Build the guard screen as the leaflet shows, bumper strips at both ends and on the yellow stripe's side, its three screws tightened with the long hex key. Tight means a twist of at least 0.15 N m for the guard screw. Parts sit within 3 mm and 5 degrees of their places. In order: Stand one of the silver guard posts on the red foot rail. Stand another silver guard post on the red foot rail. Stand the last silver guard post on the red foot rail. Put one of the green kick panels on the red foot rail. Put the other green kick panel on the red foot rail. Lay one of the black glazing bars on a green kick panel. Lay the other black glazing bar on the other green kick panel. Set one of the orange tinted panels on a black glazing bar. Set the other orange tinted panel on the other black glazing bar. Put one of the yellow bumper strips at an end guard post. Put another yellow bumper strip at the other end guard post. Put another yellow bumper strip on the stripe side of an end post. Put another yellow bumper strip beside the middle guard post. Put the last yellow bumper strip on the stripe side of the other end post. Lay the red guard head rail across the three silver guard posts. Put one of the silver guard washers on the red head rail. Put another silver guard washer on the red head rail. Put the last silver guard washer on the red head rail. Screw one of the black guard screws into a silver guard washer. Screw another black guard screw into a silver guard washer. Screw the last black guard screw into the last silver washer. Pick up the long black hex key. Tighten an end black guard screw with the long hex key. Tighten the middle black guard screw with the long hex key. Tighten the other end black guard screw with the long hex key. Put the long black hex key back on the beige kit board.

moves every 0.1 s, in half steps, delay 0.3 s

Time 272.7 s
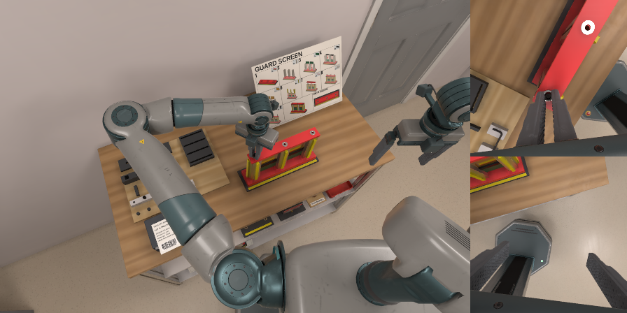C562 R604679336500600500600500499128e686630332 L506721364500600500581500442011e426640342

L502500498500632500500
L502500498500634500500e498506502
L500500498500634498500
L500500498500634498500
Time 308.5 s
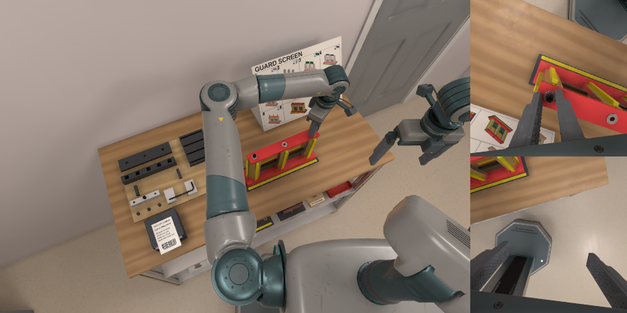C562 R604679336500600500600500499128e686630332 L561721389499600500449500414022e479650366

L498498498500368500500
L498498498502368500500
L498498498502366500500
L496498498500366500500
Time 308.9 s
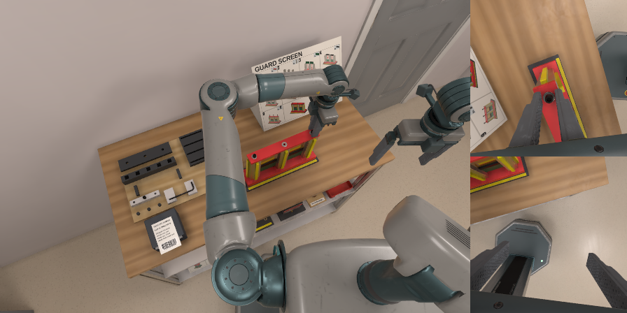C562 R604679336500600500600500499128e686630332 L561721389500600499530499405022e479648366

L498498498500366500500e500488498
L498498498500366500500
L498498496500366500500
L498498498500368500500
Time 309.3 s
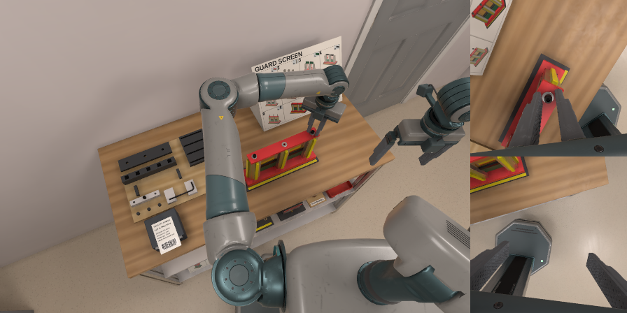C562 R604679336500600500600500499128e686630332 L561721389500600500591500458022e479647366

L498498498500368500500
L498498498500368500500
L498498496500366500500
L498498496500366500500
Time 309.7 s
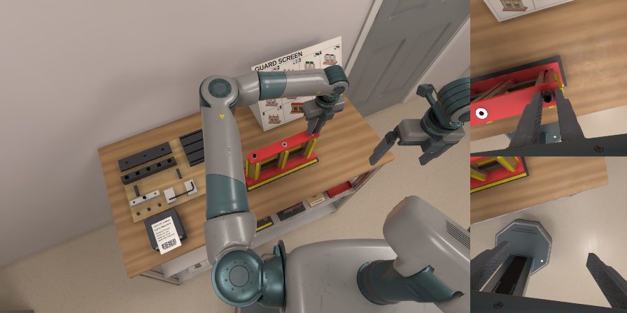C562 R604679336500600500600500499128e686630332 L561721389500600500592500540022e479644365

L498498498500374500500
L498496498500414500500
L498496498500458500500
hold
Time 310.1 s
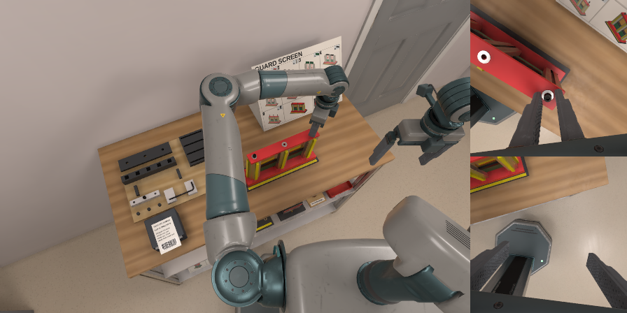C562 R604679336500600500600500499128e686630332 L561721389500600500532500595022e480642365

L498500498500498500478
hold
hold
hold
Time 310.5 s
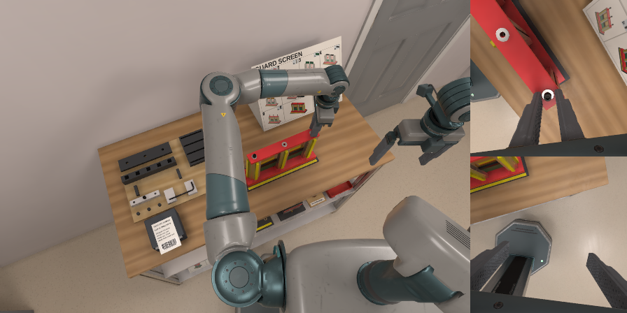C562 R604679336500600500600500499128e686630332 L561721389500600500505500600019e480641365

L498500498500508500500e504496500
L498500498500546500500
L498500498500590500500
L498500498500620500500
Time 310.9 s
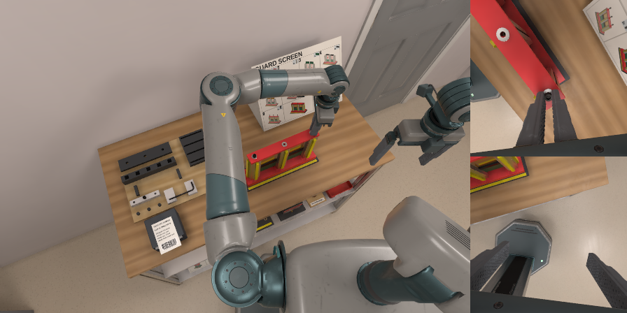C562 R604679336500600500600500499128e686630332 L561721389500600500505500600011e480641365

L496500498500632500500
L498500498502634500500
L498500498502634500500
L498500498500634500500
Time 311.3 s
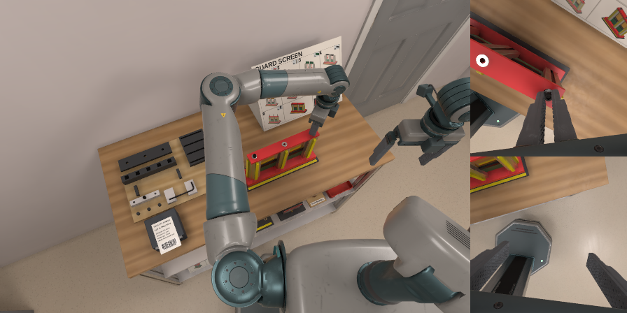C562 R604679336500600500600500499128e686630332 L561721389500600500556500583011e480642365

L498500498500634500500
L498500500500634498500
L498500500500634498500
L498500498500634498500
